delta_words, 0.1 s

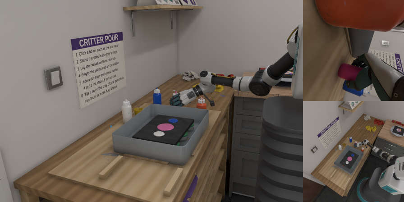R 120 510 1417, -63 57 52, -63 0 -77, 45, tips 15 14 125, 21 74 126, 4 73 126, -12 72 121, -28 76 110. Base. Camera 568, -1 32 95, 100 4 0

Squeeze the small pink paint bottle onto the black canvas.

R right 0 tipaway 0 close 13t500512498i500498499m500504499r500502500l500499499
